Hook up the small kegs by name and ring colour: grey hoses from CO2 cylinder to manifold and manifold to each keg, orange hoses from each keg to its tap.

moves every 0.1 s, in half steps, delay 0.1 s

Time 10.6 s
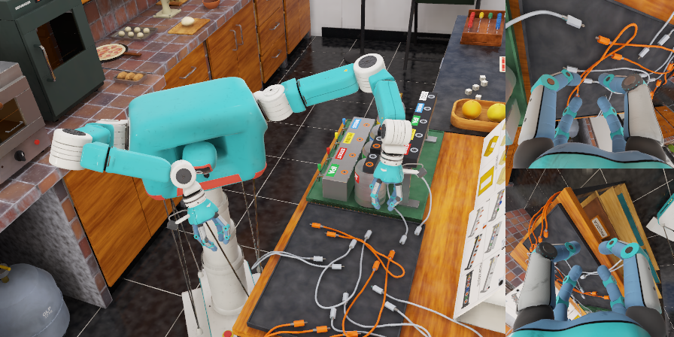C536 R447745497532589467528525593036t500475623i524500623m500524623r476500623e363671516 L570750527486597479552490415036t500524623i525500623m500475623r475500623e571687609

L596534510521538476500
L589540512523536480500
L574542510520530483500
L549544506513520488500
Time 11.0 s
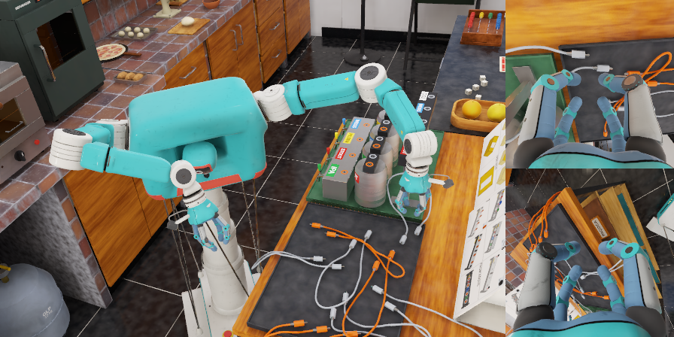C536 R447745497532589467528525593036t500475623i524500623m500524623r476500623e363671516 L590759529497600497527498404036t500524623i525500623m500475623r475500623e570691599

L524540506507510493500
L509524505503504497500
hold
hold
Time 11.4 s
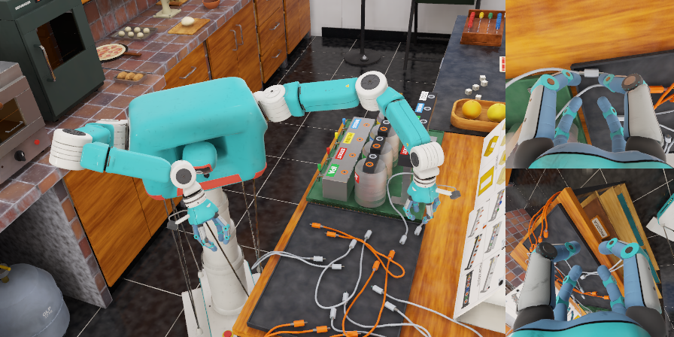C536 R447745497532589467528525593036t500475623i524500623m500524623r476500623e363671516 L593765529500600501522501402036t500524623i525500623m500475623r475500623e570694596

hold
hold
L499526501
L496554502501500499500
